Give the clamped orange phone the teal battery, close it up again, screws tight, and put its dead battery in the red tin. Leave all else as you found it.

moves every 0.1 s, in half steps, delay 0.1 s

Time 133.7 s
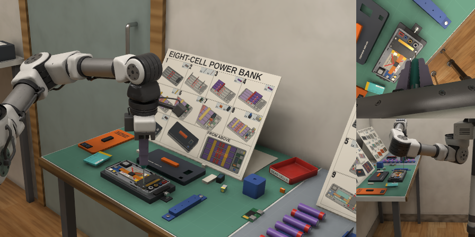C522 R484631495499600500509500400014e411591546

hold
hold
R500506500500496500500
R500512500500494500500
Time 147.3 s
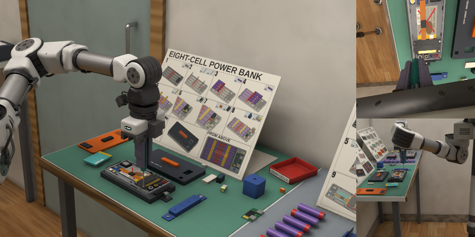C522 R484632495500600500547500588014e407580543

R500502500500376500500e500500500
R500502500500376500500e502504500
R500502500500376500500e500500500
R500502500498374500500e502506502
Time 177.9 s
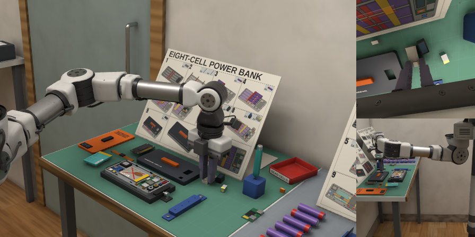C522 R525653514499600499573500431016e437599540

R490454500500490500500
R460446498500462500500
R428456497500434500500
R404476496500412500500
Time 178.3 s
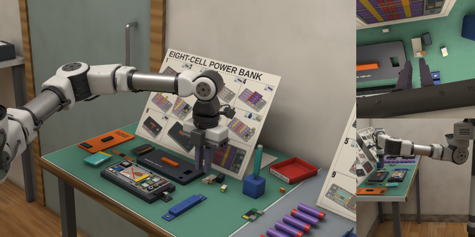C522 R517644514500600499587500451016e431593542

R392490495500400502535
R386500495498394502500
R386500495498394502500
R386502495498394502500
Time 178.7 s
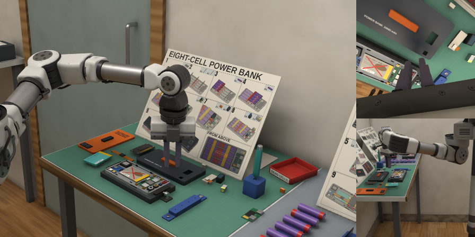C522 R498643514500600500599500510016e416589545

R392504493500398502500
R412512494500418502500
R440518495500444500500
R470516499498472500500
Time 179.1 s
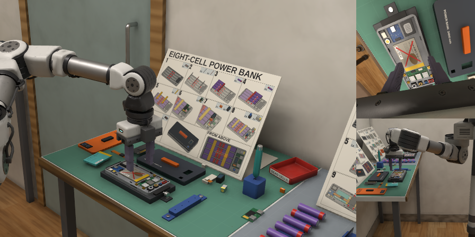C522 R479644513500600500574500567051e395583544

hold
R500502500500498502500
hold
R500500500500500500500
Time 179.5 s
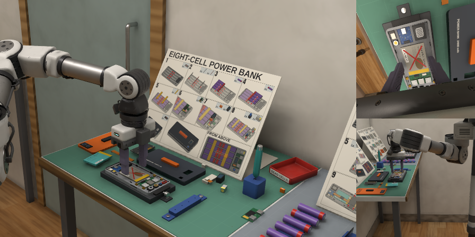C522 R476645513499600500568501573051e391582543

R500508500
R500522500
R500526500
hold
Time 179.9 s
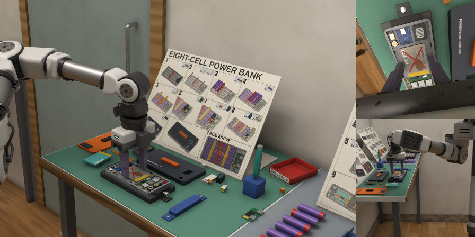C522 R476648513500600499568501573051e391583544

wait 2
R500500500500500500460
R500500500500500500460
R500500500500500500460
hold
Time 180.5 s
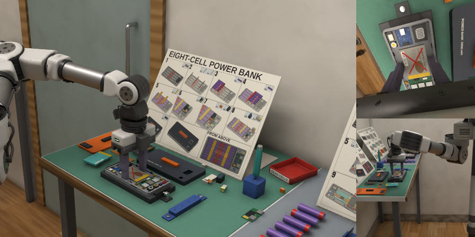C522 R476649513500600499568501573051e391584544

R500500500500500500460
R500500500500500500490
R500500500500500500490
R500500500500500500490
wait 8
R500492500
R502482498
R512466493
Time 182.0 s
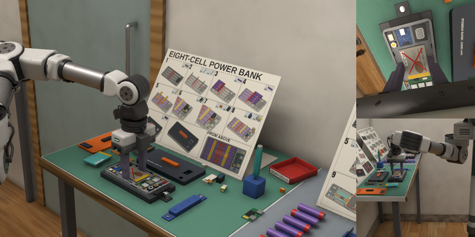C522 R476649513500600499568501573047e391584544

R529456481e538506506
R562466459e582508507
R591486434e620500499
R609498421
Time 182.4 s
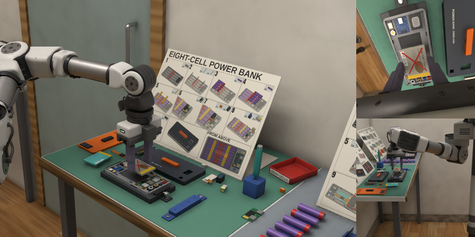C522 R482641509500600499568501573047e399584544

R611500419
R611498421
R609500423
R607506424
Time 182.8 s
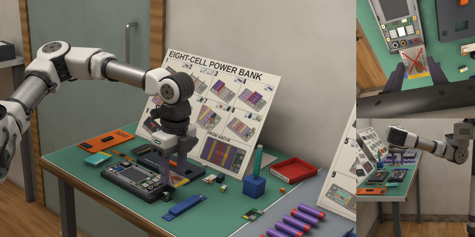C522 R504641493499600500568501573047e427581539

R599516430
R572540449
R543560470
R518560489498500498500
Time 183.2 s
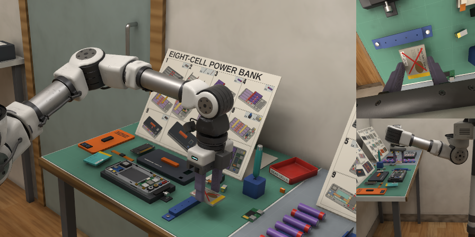C522 R523645479499600500568501573047e449583530

R506544498
R500522500
hold
hold
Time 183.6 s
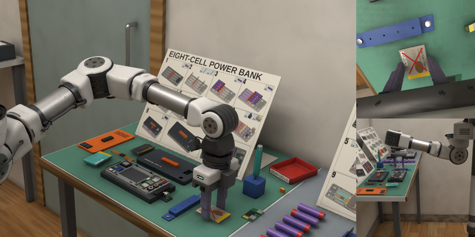C522 R526654477499600499568501573047e452588529

hold
hold
R500502502
R500504500
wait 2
R500502500
R500500500500500500510
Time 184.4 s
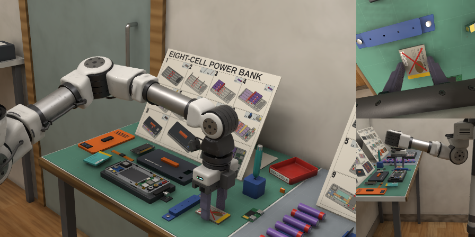C522 R526654477499600499568501573047e452588529

R500500500500500500509
hold
hold
hold
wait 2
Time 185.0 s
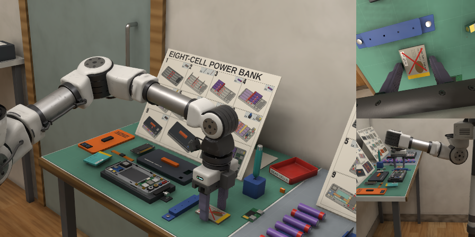C522 R526654477499600500568501573056e452588529

hold
R498474502500498500500
R492448508500494500500
R471434525500480500500
R446442544500466500500e437484533
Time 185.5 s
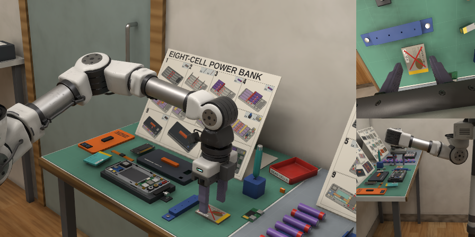C522 R525648478499600499566501575056e450585529

R423464563500452500500e416504549
R409488572500444500503
R403500578500438502500
R403502578500438502500
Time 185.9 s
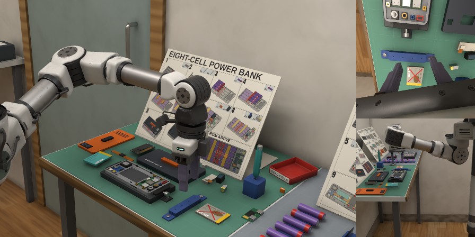C522 R509642491500600499537500593056e434583538

R403500578500438502500
R403502578500438502500e379520527
R403500578500438502500e379530521
R405502578500438502500e378516507
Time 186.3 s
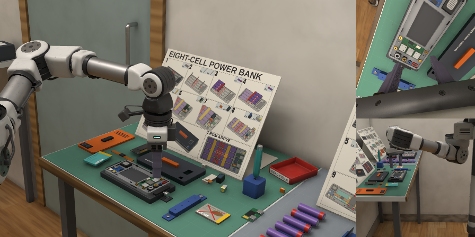C522 R489641507500600499494501600059e409582543

R405500578500438502500e376498491
R403500578500438502500e379496481
R403500578500438502500e381500475
R405502578502438502500e387496467
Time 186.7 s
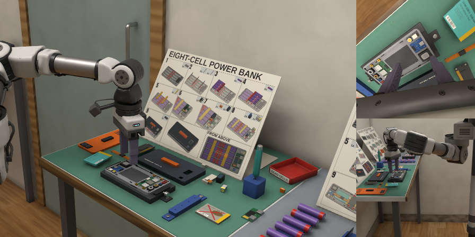C522 R470641523500600499452501588059e384585543

R407504576502440500500
R413510570500444500500
R436526551500460502500
R463542530500476502500
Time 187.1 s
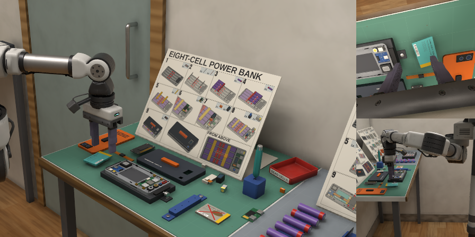C522 R451643538500600499421501561059e362585536

R486534511
hold
hold
R502500500
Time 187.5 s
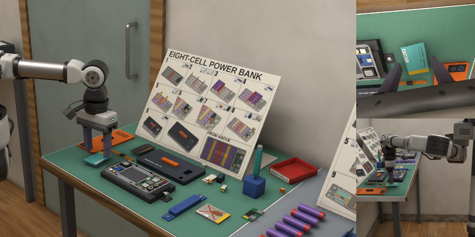C522 R448648540500600499417500556059e358587534

hold
R500508500
R498522500
R498526500
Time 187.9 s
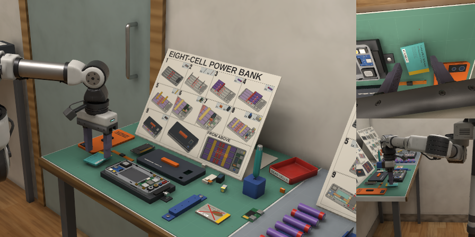C522 R448649540499600499417500556059e358587534

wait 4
R500500500500500500460
R500500500500500500460
R500500500500500500460
hold
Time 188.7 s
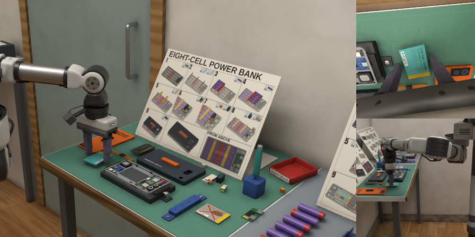C522 R448652540499600499417500556059e358588534

hold
R500500500500500500460
R500500500500500500490
R500500500500500500490
R500500500500500500490
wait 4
R502474498500504500500
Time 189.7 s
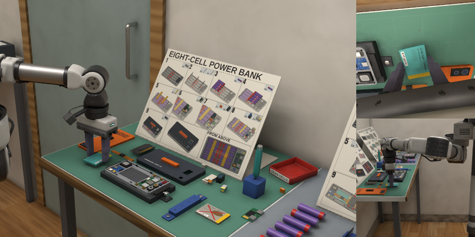C522 R448652540499600499417500556047e358588535

R508452492500512500500
R523448479500538500500
R540464464500566500500
R548482454500584500500
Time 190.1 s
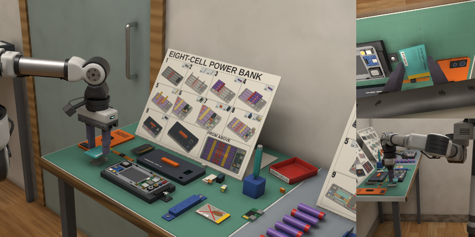C522 R450645538500600499424500565047e360586535

R550494452500588500500
R550498452500588500500
R550500452500586500500
R550500452498586500500
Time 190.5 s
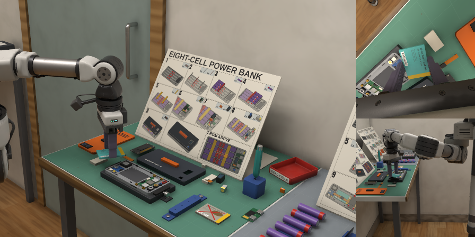C522 R460642529499600500474500597047e370588540

R550500452498586500500
R550500454498588498500
R548502454500586498500
R542514462500570500500
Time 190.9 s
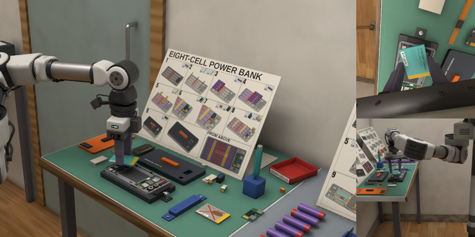C522 R470642519499600499534501594047e384592545

R531524471500552500500
R517522485500528500500
hold
hold
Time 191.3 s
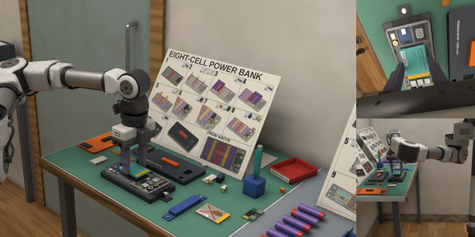C522 R477646513499600499567501574047e393596547

R498498500500500500500
hold
R500500500
R500504500
R500510500
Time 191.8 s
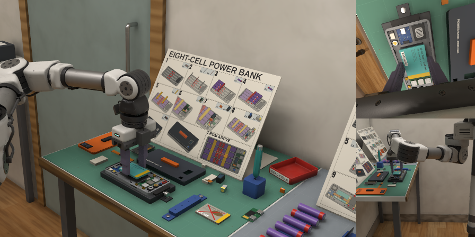C522 R476646513499600500568501573047e393596547

R498512500
hold
hold
hold
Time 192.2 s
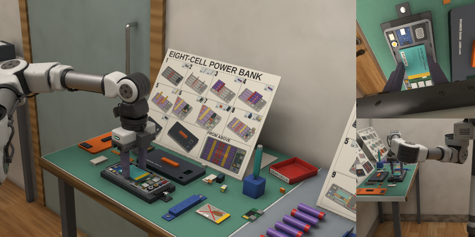C522 R476648513499600499568501573047e393596547

R500506500
R500510500
R500510500
hold
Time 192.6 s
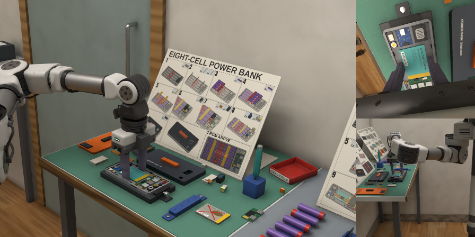C522 R476649513499600500568501573047e393597547

hold
R500502500
R500500500500502500510
R500500500500502500504
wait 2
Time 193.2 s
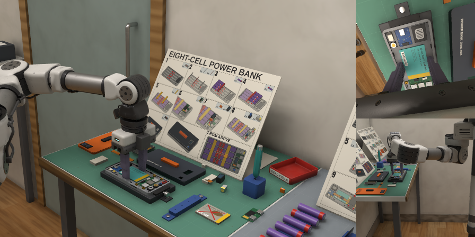C522 R476649513499600500569501573047e393597547

hold
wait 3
R506478500500504500500
R518460501500516500500e524490499
R554462502500550500500
